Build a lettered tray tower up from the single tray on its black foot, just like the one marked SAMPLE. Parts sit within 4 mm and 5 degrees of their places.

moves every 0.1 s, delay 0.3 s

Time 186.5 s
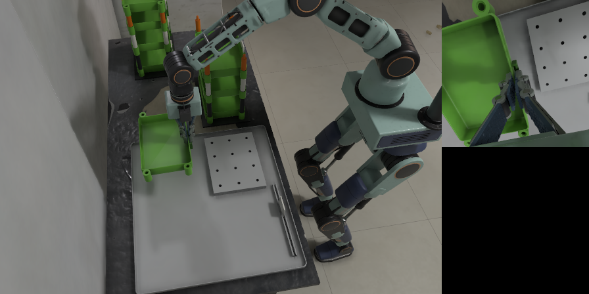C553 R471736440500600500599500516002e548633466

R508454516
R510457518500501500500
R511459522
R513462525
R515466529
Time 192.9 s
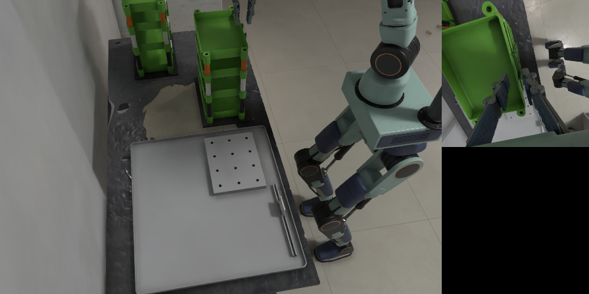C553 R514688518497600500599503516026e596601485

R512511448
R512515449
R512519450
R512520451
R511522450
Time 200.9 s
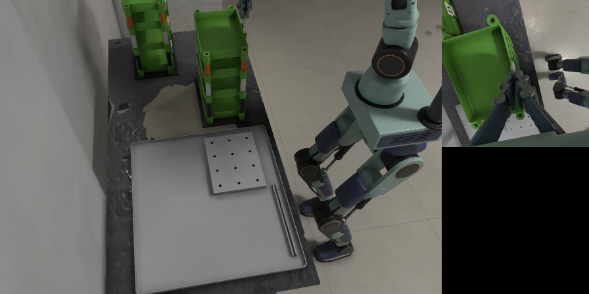C553 R515686521497599514599500516003e598600481

R500502499
R499504499501500500500
R499506499
R500506499
R499505500
R498504500
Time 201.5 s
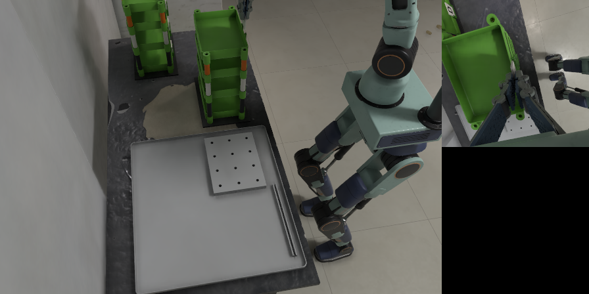C553 R515688521498599515599500516003e597600481

R498505500
R499505500
R500505499
R500504499
R500504500499500500500
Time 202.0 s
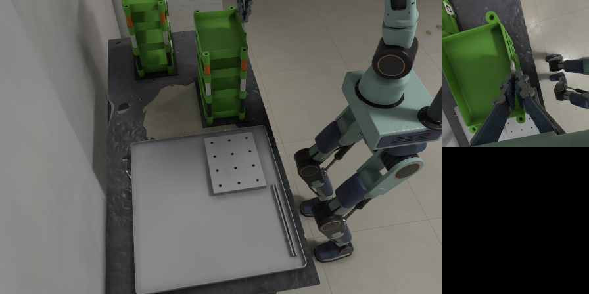C553 R514690521498599515599500516003e596601481

R500504501496500500500e498502508
R500505503494500499500
R500505504494500499500
R500504502494500499500
R500504502495500499500
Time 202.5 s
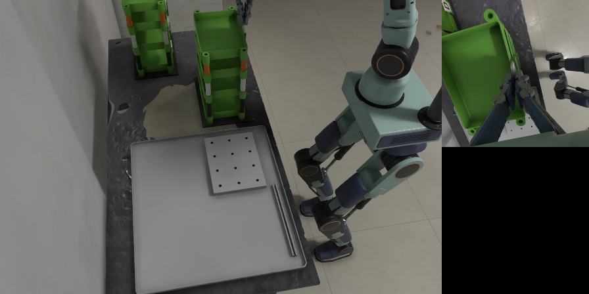C553 R514693521498599510599500516003e595602484

R500505502496500499500
R500506501497500500500
R500505501
R500504500
R500503500
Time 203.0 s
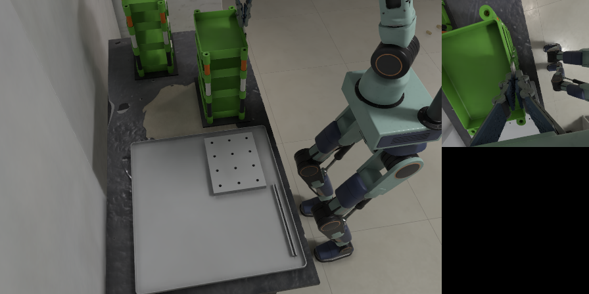C553 R514695523500600501599500516003e593603487

hold
hold
R500500500
hold
hold
hold
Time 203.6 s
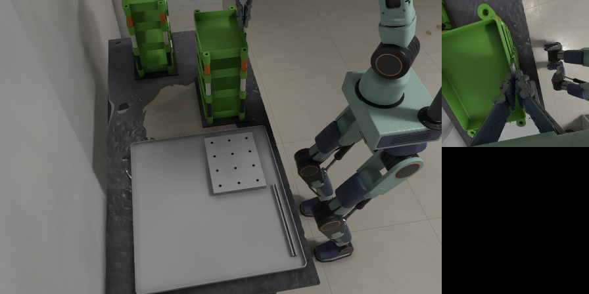C553 R514696523499600501599501516003e592603487

R499500500500500500524
hold
hold
hold
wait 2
R500499500
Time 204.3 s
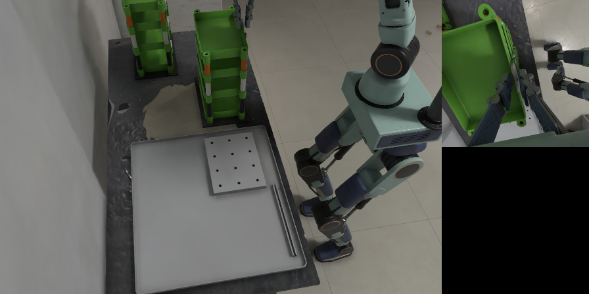C553 R514696523499600501599501516029e592603487

R501491500
R501481500500500500530
R502475500
R503475500
R507479501
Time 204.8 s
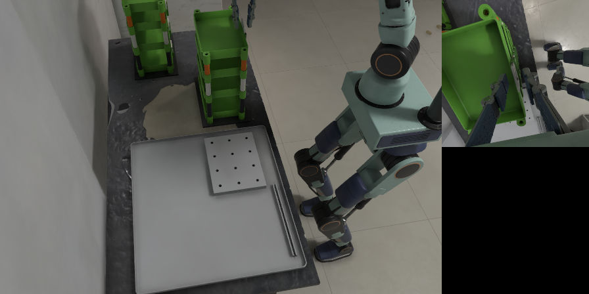C553 R514693523499600501599501516030e593603487

R513482502
R522487503
R528490504
R527493504
R521496503
